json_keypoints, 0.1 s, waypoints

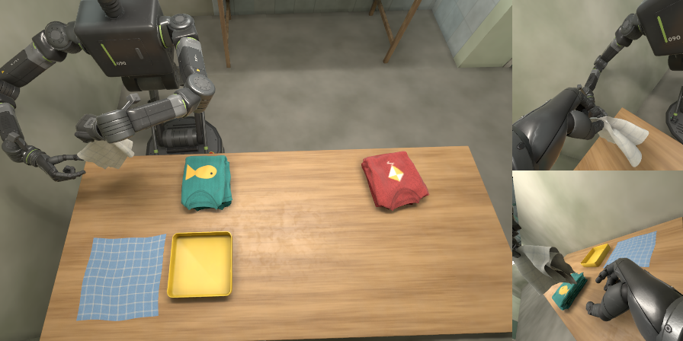R 492 -167 186, -22 93 -28, 97 23 0, 26, tips 15 18 124, 15 75 126, 6 44 75, -10 40 66, -21 39 59. L 479 -10 347, -12 -24 -96, 43 86 -26, 0, tips 13 -41 124, 19 -54 126, 7 -45 62, -10 -43 56, -22 -41 51. Base. Camera 969 443 1074, -42 2 -91, 7 100 -1
{"right": {"points": [519.2, -278.6, 219.7, 469.8, -172.1, 185.7, 514.9, -161.2, 185.8], "thumb": [14.9, 18.1, 124.3], "index": [15.3, 75.2, 125.5], "middle": [6.3, 43.8, 74.7], "ring": [-9.8, 40.2, 65.9], "little": [-20.9, 39.1, 59.4]}, "left": {"points": [493.5, 18.3, 462.6, 483.4, -1.3, 344.2, 474.8, -18.6, 349.5], "thumb": [13.1, -41.1, 123.6], "index": [19.0, -53.9, 126.0], "middle": [6.6, -45.1, 62.5], "ring": [-10.0, -43.1, 56.0], "little": [-21.7, -41.4, 51.0]}, "base": [0.0, 0.0, 0.000]}

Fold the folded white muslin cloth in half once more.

{"right": {"points": [520.8, -271.3, 222.4, 471.8, -164.6, 188.8, 516.3, -154.0, 188.9], "thumb": [15.0, 18.2, 124.3], "index": [15.3, 75.0, 125.5], "middle": [6.3, 43.8, 73.8], "little": [-21.4, 39.3, 58.8]}, "left": {"points": [494.8, 18.2, 467.4, 482.9, -0.4, 349.0, 472.9, -16.9, 354.3], "thumb": [17.0, -58.7, 116.0], "index": [19.7, -33.5, 116.8], "middle": [6.7, -44.4, 63.4], "ring": [-10.2, -43.3, 55.7], "little": [-21.2, -40.9, 51.5]}, "base": [0.2, -0.3, -0.001]}
